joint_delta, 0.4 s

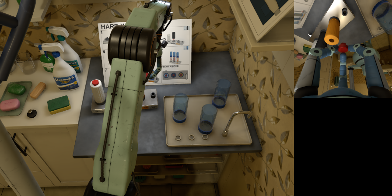R joints -9 34 71 9 88 146, 486 122 197, -37 12 -92, -72 -67 21, 19, tips 0 -21 146, 19 11 146, -7 5 141. Torso joints 280. Base. Camera -166 -179 910, 58 27 -77, 37 -93 -4

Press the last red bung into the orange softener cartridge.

R466513497511479528485t500511496i490487494m500500501 B500500500
